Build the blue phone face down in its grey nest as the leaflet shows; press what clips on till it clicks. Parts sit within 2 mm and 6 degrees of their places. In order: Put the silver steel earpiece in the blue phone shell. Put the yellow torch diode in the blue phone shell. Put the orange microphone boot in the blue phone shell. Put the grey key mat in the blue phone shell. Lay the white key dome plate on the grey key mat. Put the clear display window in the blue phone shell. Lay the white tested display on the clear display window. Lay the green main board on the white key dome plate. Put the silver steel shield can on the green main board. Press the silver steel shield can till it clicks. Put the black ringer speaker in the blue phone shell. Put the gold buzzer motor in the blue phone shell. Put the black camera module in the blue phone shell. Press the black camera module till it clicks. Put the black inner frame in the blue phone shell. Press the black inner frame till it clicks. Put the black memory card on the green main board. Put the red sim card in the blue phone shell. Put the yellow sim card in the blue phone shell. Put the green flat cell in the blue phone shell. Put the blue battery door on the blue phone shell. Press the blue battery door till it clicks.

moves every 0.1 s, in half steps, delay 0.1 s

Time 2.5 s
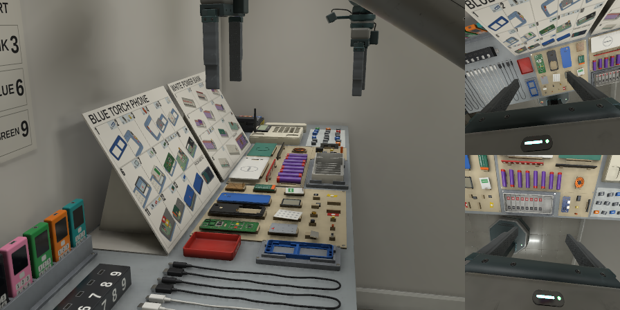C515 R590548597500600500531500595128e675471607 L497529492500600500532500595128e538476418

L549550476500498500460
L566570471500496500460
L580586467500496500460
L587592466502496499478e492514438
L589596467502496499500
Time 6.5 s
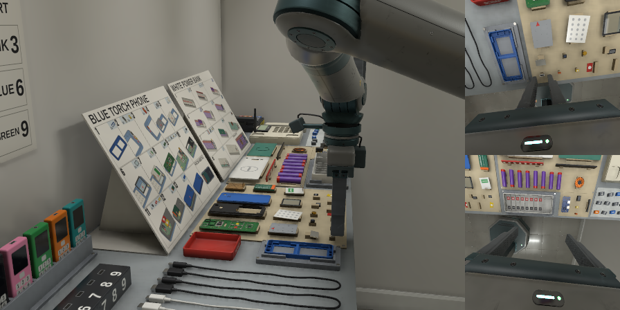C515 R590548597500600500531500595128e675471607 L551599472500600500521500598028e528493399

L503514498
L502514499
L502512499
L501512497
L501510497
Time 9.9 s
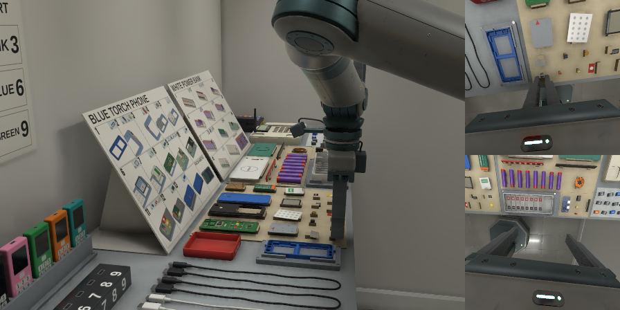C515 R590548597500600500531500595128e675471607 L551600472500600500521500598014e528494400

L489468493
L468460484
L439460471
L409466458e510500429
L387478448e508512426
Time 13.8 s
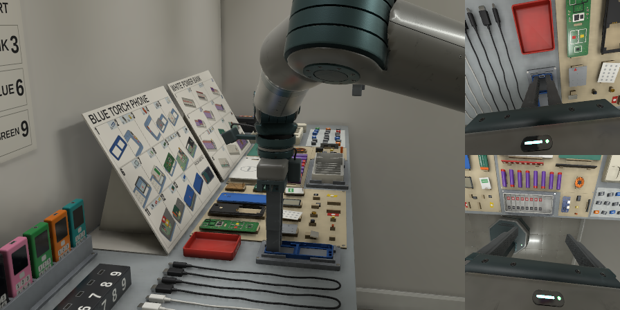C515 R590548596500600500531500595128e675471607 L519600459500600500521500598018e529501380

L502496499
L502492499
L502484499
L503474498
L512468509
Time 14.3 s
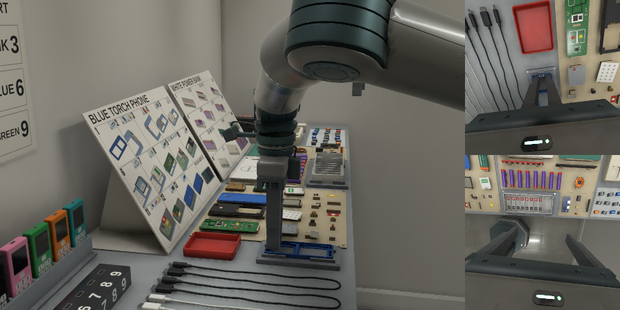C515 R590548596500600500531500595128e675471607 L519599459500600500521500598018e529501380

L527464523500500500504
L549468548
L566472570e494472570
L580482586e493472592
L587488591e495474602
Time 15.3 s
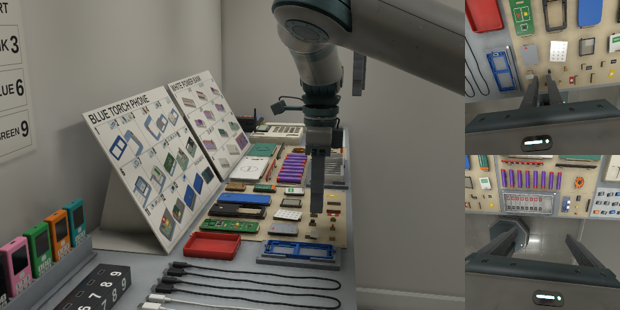C515 R590548597500600500531500595128e675471607 L545592486499600499521501598022e529491408

L559524558e503512581
L536526535
L519526517
L507518505
hold
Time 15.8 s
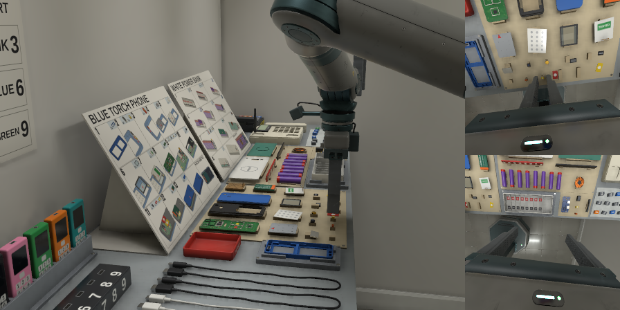C515 R590548597500600500531500595128e674471607 L554597496500600500521501598022e530493423

hold
hold
hold
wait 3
L501504497500502500500
L500508496
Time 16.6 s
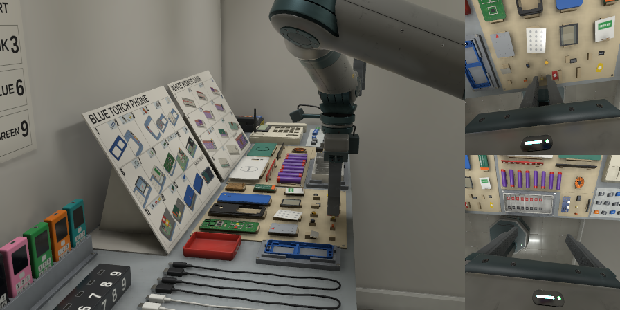C515 R590548597500600500531500595128e675471607 L554598496500600500521500598022e529494424

L500512496
L500512496500500500492
L502508496
L502506496
hold
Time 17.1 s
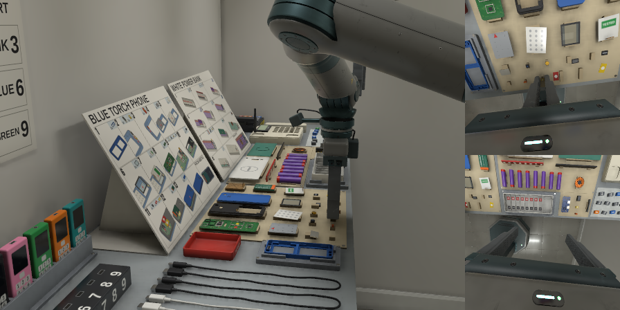C515 R590548597500600500531500595128e675471607 L554600496500600500522500598014e529495424

hold
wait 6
L502498499500500500494
hold
hold
hold
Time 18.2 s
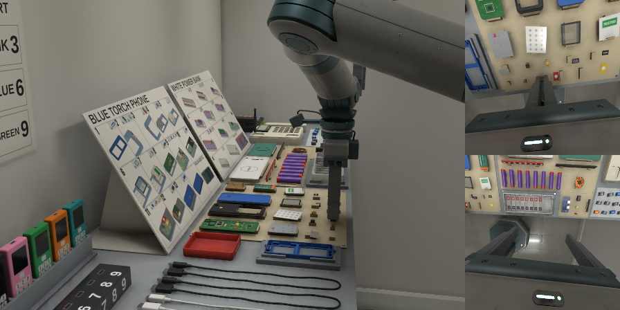C515 R590548597500600500531500595128e675471607 L554601496500600500522500598007e529495424

L501496497
L501492497
L501486497
L501478497
L492470491
L481464479
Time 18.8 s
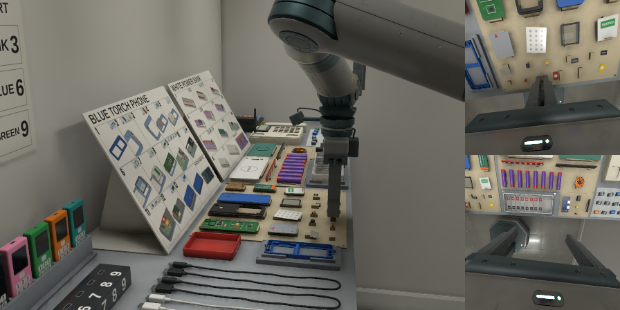C515 R590548597500600500531500595128e675471607 L554599496500600500522500598007e529495424

L461464460e499484443
L440470440e497490419
L422478425e495498404
L412484417
L410490413
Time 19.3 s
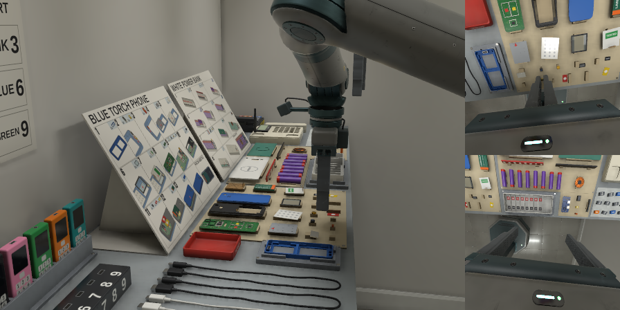C515 R590548597500600500531500595128e675471607 L545593488500600500522500598007e529492411

L410496413
L410502413e500522408
L411508415e502522416
L421514423e503524429
L439522438e500526449
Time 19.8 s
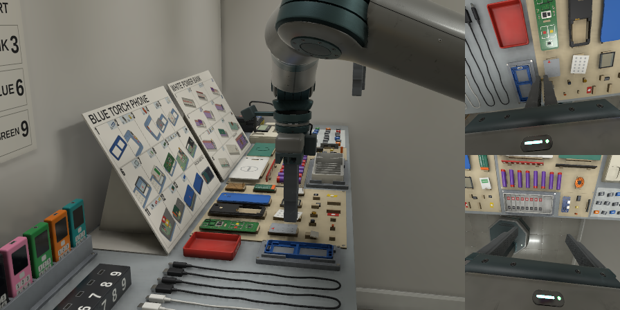C515 R590548597500600500531500595128e675471607 L527592471500600500522500598007e528496391

L460526459e498524469
L477526476e496520489
L491524489
L498518497
hold
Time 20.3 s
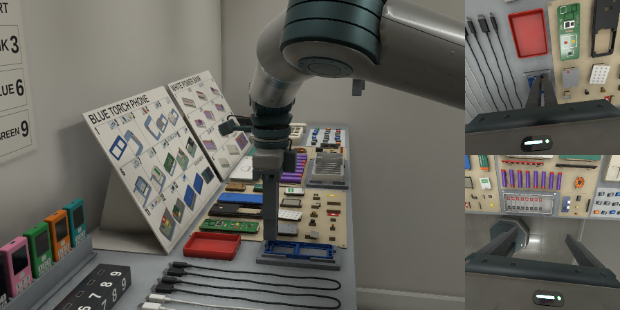C515 R590548596500600500531500595128e675471607 L518598463500600500522500598007e528500384

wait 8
L501498497
L501496497
L501498497
L501500497
hold
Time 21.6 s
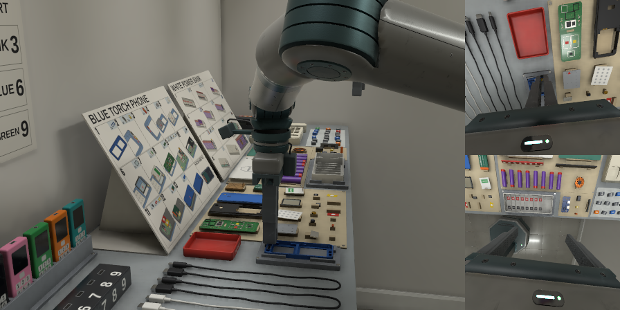C515 R590548597500600500531500595128e675471607 L518599463500600500522500598007e528501384

hold
hold
L501498497
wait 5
L501498497500500500505
hold
hold
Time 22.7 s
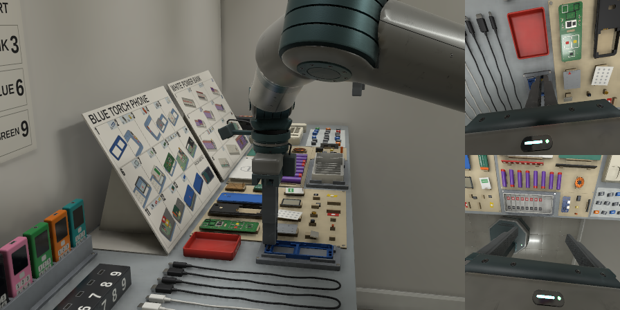C515 R590548597500600500531500595128e675471607 L518599463500600500522500598011e528501384

hold
L502498499
L502494499
L503492498
L508494493
L511496491500500500487
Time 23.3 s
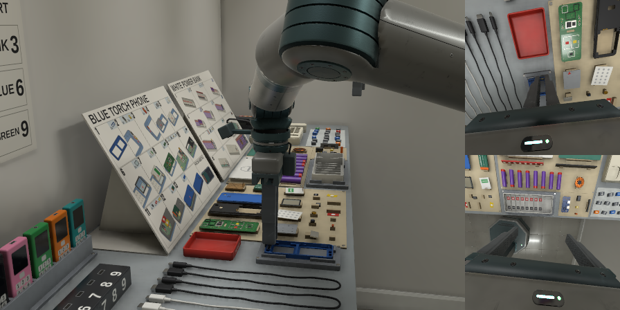C515 R590548597500600500531500595128e675471607 L518598463500600499522500598012e528501384

L513498490
L513498490
L512502493
L507506496
L503510498
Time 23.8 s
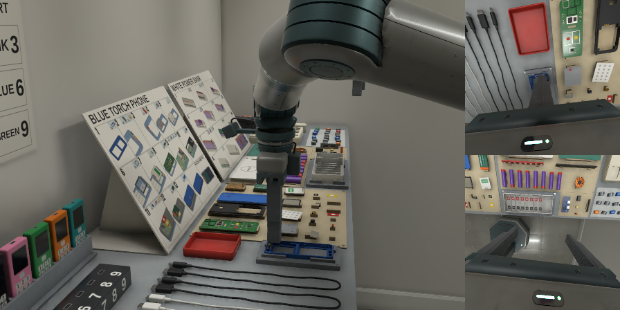C515 R590548596500600500531500595128e675471607 L520598461500600499522501598000e529500382

L501512497
L501510497
L501508497
hold
L502498499
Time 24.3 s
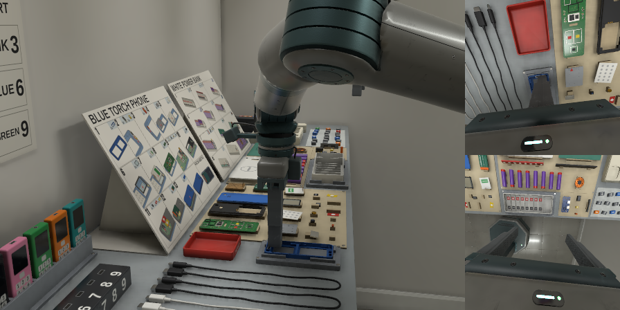C515 R590548597500600500531500595128e675471607 L520600461500600499522501598000e528501383

hold
hold
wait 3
L502494496
L502490496
L501480497
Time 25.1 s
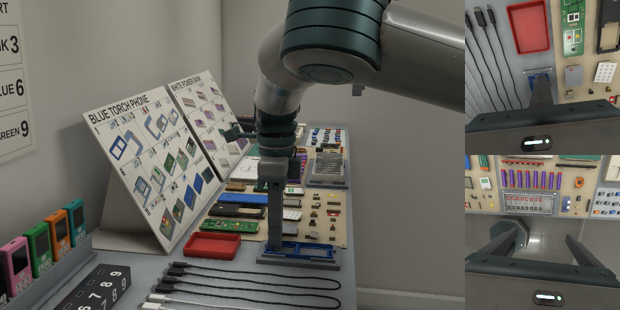C515 R590548597500600500531500595128e675471607 L520600461500600499522501598000e528501383

L504474500
L515466510
L531464521501500502522
L555466542
L573474559e498472561
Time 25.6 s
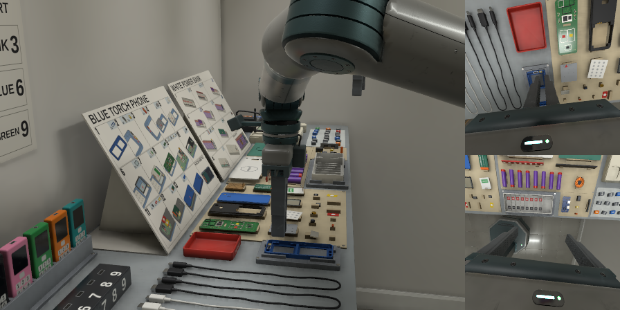C515 R590548596500600500531500595128e675471607 L523594463500600500522500598022e529499383

L587482570e497472578
L591492574e496476588
L593502573e496484593
L589510571e497492594
L575520558e496502581
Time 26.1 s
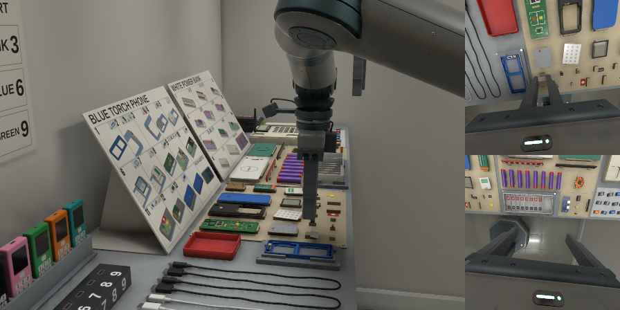C515 R590548597500600500531500595128e675471607 L540592478499600499522501598022e529493398

L556526541e495510563
L534528522e494514538
L517524509e493516520
L505516501e495512507
L502508499502500499500e497508502
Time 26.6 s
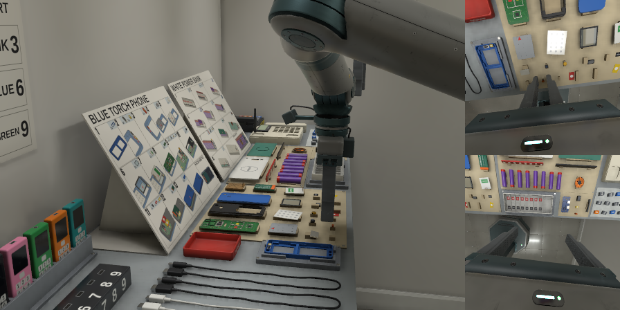C515 R590548597500600500531500595128e675471607 L549597485499600500522501598022e528494411

hold
hold
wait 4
L502504496
L502508496
L502512496
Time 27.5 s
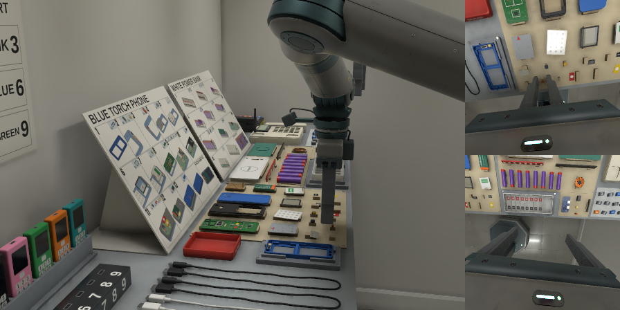C515 R590548597500600500531500595128e675471607 L549598485500600500522500598022e528495411

L502512496500500500492
hold
L502506499
hold
hold
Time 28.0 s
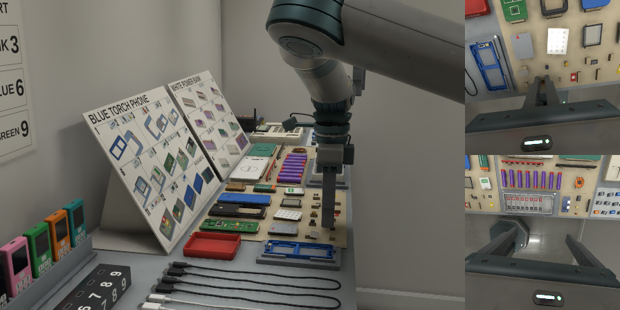C515 R590548597500600500531500595128e675471607 L549600485500600500522500598014e527496411

hold
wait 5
L501498497500500500494
hold
hold
hold
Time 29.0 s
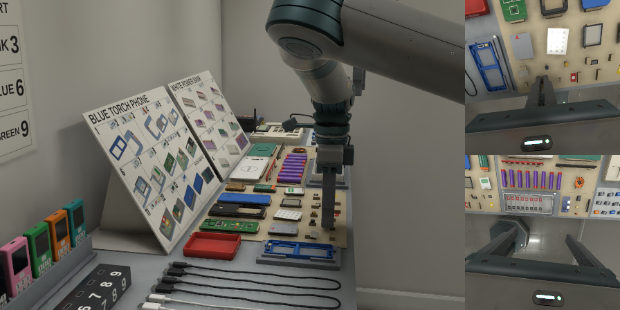C515 R590548597500600500531500595128e675471607 L549601485500600500522500598008e527496412

L501496497
L501492497
L501486497
L502478496
L499468487
L495460468
L487460438e510478429
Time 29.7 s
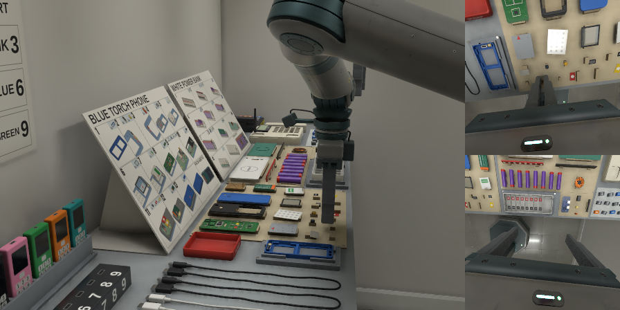C515 R590548597500600500531500595128e675471607 L549598485500600500522500598008e528495410

L480468405e512484396
L474480383e515494374
L472492371e518508363
L476506382e517518377
L482520404e512526405
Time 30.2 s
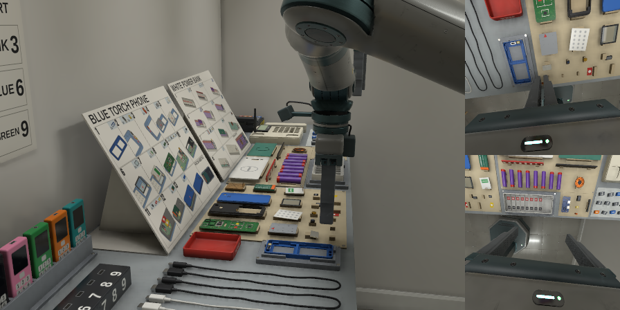C515 R590548596500600500531500595128e675471607 L544592467500600501522500598008e530492389

L488528435e505526441
L493530465
L498526485
L501520495
L501512497
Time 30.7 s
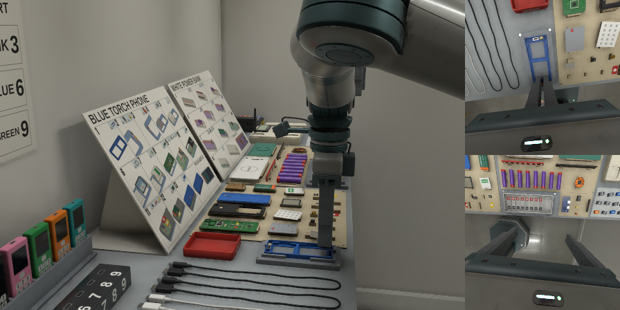C515 R590548596500600500531500595128e675471607 L542597454500600500522500598008e532496376

hold
hold
hold
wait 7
L501502497
L501506497
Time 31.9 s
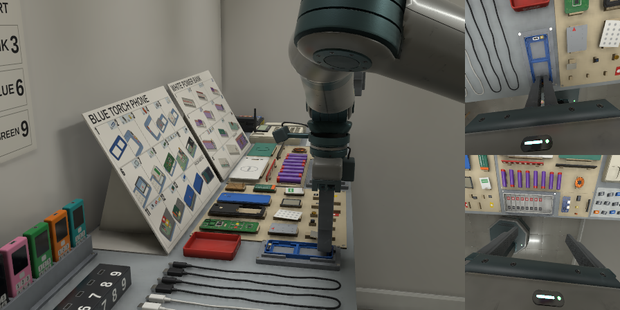C515 R590548596500600500531500595128e675471607 L542599454500600500522500598008e531497377

L502508499
L502508499
L502506499
L501506497
L502498499
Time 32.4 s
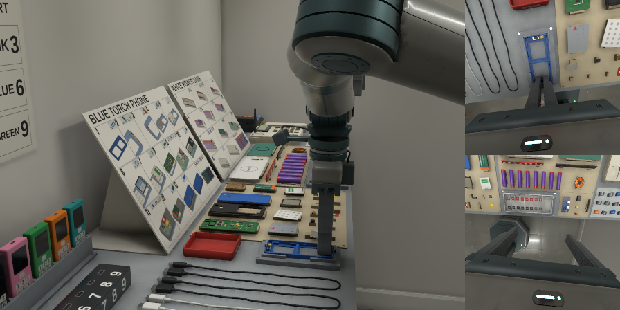C515 R590548597500600500531500595128e675471607 L542600454500600500522500598008e531498377

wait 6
L501500497500500500504
hold
hold
hold
L502496496
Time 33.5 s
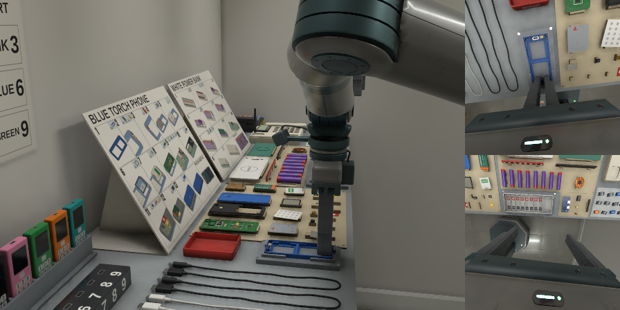C515 R590548597500600500531500595128e675471607 L542600454500600500522500598012e531498377

L502492496
L502484499
L502476499
L494468510
L486462527500500500540
L469462555500500500540
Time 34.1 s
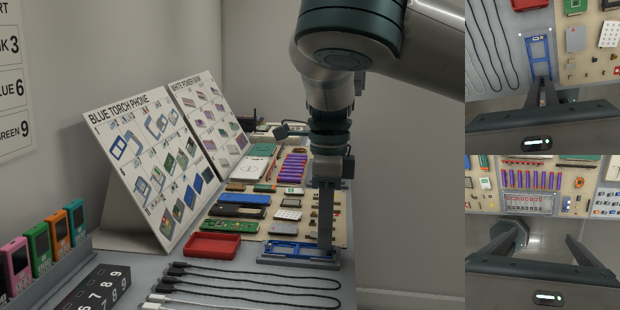C515 R590548596500600500531500595128e675471607 L541597454500600500522500598012e531497376

L453468583500500500540e486486575
L441482601500500500516e480496597
L435496611e478508605
L442512600e480518597
L457526578
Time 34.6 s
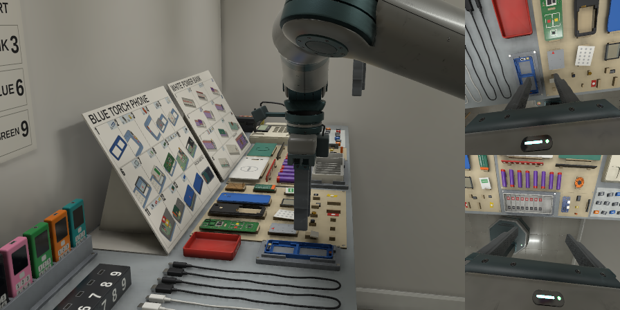C515 R590548597500600500531500595128e675471607 L532592470500600499522501598060e529495391

L471530549
L486528524
L493520508
L498512501
hold
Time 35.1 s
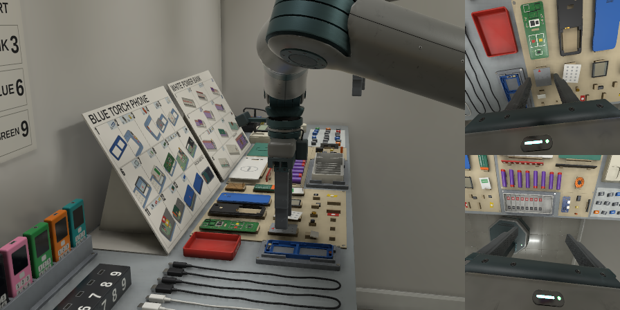C515 R590548597500600500531500595128e675471607 L526597481500600499522500598060e526499402

hold
hold
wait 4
L502504496
L502508496
L502512496
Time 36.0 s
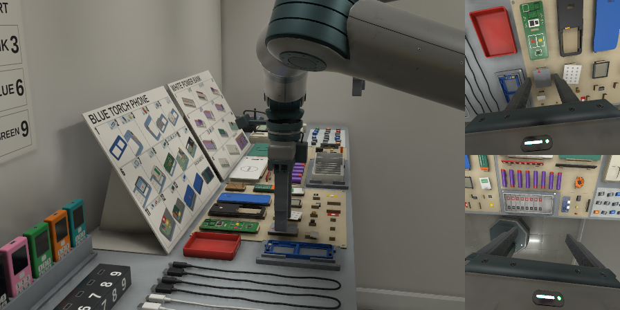C515 R590548597500600500531500595128e675471607 L526598481500600500522500598060e526500402

L502512499500498500492
L502510499
hold
L501502497
hold
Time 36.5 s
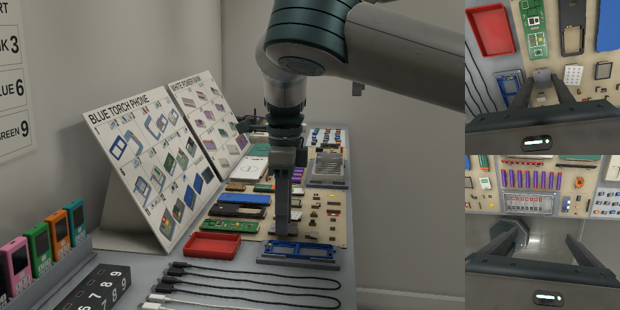C515 R590548597500600500531500595128e675471607 L526601481500600500521500598052e525501403

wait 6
L502498499500500500492
hold
hold
hold
hold
hold
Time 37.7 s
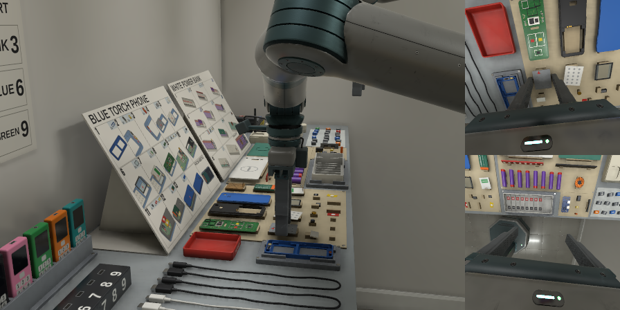C515 R590548597500600500531500595128e675471607 L526601482500600499521500598052e525501403

hold
hold
L501496497
L501494497
L501486497
L501478497
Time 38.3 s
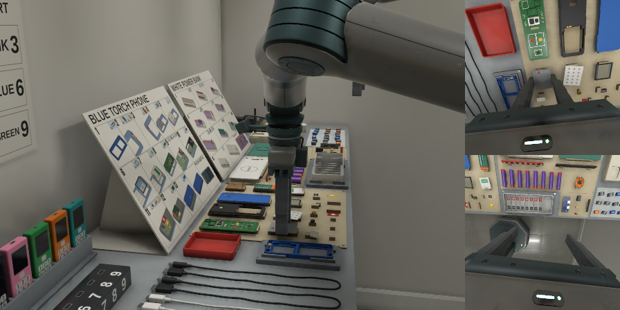C515 R590548597500600500531500595128e675471607 L526600481500600499521500598046e525501403

L505468488
L512460472
L523460448
L535468420e517474421
L541480400e520480403
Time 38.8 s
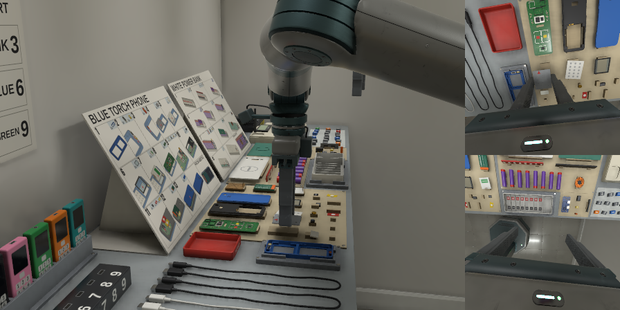C515 R590548597500600500531500595128e675471607 L528594477500600500521500598046e527498398

L546494388e522490395
L542508397500502500500e520502407
L535522420
L523528448
L513530471
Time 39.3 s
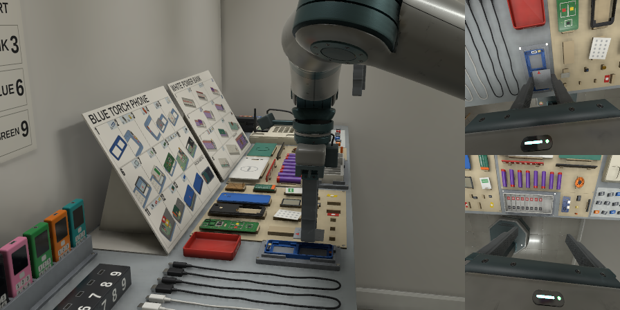C515 R590548596500600500531500595128e675471607 L536594457499600500522500598046e531496379

L506526487
L503518494
L502512496
hold
hold
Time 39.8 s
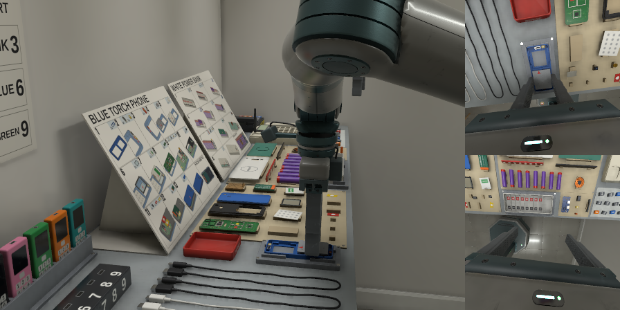C515 R590548597500600500531500595128e675471607 L537599455500600500522500598046e531499377

hold
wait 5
L502498499500500500504
hold
hold
L501498497
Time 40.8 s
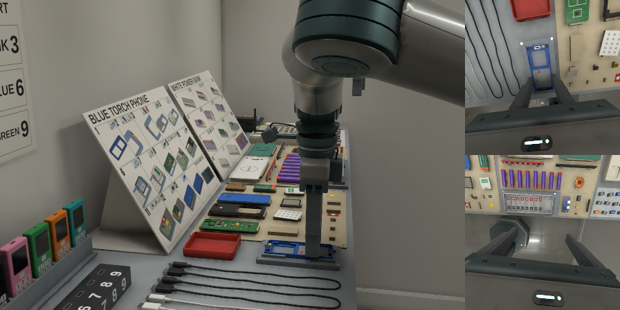C515 R590548596500600500531500595128e675471607 L537599455500600500522500598050e531499377

L501498497500500500464
L499498498
hold
hold
hold
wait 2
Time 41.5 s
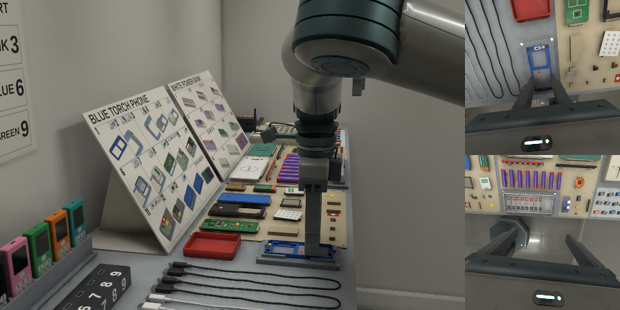C515 R590548597500600500531500595128e675471607 L536599455500600500522500598026e530499377

hold
L502502499
L502506499
L502508499
L501506497
L501506497
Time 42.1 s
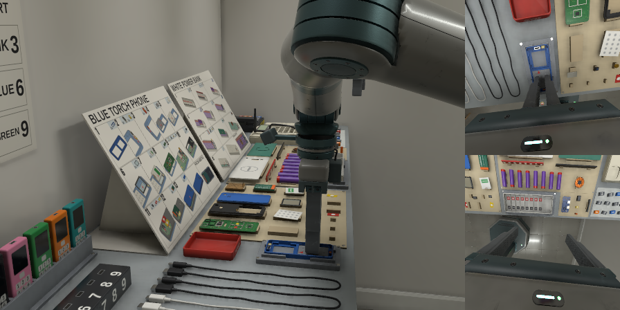C515 R590548596500600500531500595128e675471607 L536600455500600500522500598014e530499377

L501506497
L502506499
L502498499
hold
hold
hold
